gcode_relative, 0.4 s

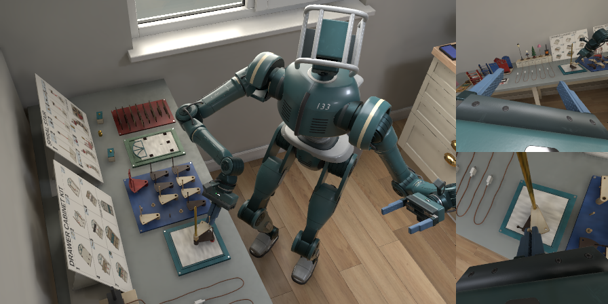R 544 -91 93, 56 0 -83, 0 -100 0, 3. L 319 435 287, 86 -51 -7, -49 -77 -41, 110. Base. Camera 1294 454 1411, -58 -38 -73, -58 82 4

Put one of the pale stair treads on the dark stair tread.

T1 G91 G1 X-0.4 Y-1.7 Z-7.3 A-0.1 B0.8 C1.3 S4.8
